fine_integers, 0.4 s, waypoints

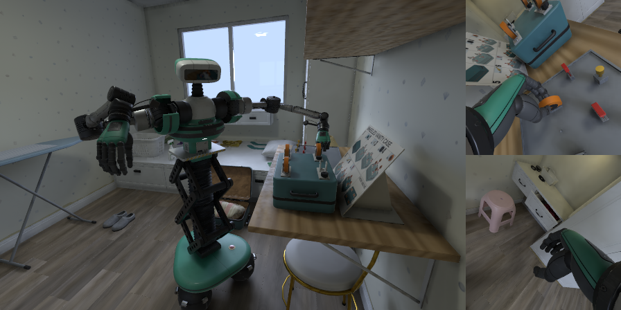R 423 -490 1116, 1 1 -100, 82 -57 0, 42, tips 15 18 125, 21 75 125, 4 76 125, -12 76 122, -28 78 109. L 444 529 925, 0 -1 -100, -51 86 -1, 11, tips 15 -32 124, 24 -58 125, 7 -58 125, -9 -40 59, -21 -40 53. Base. Camera 1103 -626 1336, -75 59 -30, 63 78 -4
42287,-48986,111633,-27807,-14549,-163,4204,1497,1828,12451,2098,7483,12480,405,7581,12499,-1240,7626,12178,-2758,7780,10912,44388,52898,92518,8290,-30264,141,1106,1491,-3231,12382,2372,-5839,12529,668,-5835,12508,-950,-4041,5885,-2114,-3990,5318,0,0,0

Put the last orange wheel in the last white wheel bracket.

42296,-48997,111623,-27806,-14548,-163,4212,1500,1867,12380,2096,7498,12482,407,7587,12496,-1245,7647,12173,-2752,7764,10913,44818,52191,98048,8916,-30092,149,0,1607,-4760,11864,2221,-5000,12244,594,-4968,12122,-1050,-4141,5685,-2114,-4090,5118,-1,-3,0
